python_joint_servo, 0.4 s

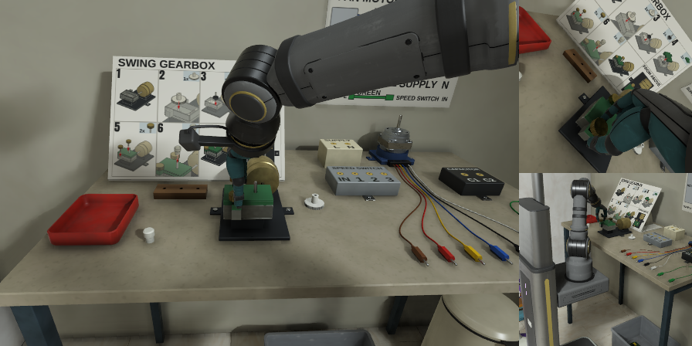R joints -48 9 4 101 -35 50 67, 394 317 939, -2 0 -100, 100 6 -2, 17, tips 13 19 105, 13 60 106, 5 37 62. Torso joints 428. Base. Camera -33 319 1179, 90 -8 -42, -7 -100 4
arm.servo_j([-0.840, 0.152, 0.068, 1.764, -0.614, 0.875, 1.161])
arm.gripper.move(0.017)
arm.move_thumb(0.013, 0.019, 0.105)
arm.move_index(0.013, 0.060, 0.106)
arm.move_middle(0.005, 0.037, 0.062)
torso.move(0.428)
base.move(0.000, 0.000, 0.000)

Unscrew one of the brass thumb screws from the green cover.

arm.servo_j([-1.030, 0.522, -0.069, 1.257, -0.575, 1.580, 1.935])
arm.gripper.move(0.018)
arm.move_index(0.012, 0.060, 0.106)
arm.move_middle(0.005, 0.037, 0.061)
base.move(0.000, 0.000, 0.001)
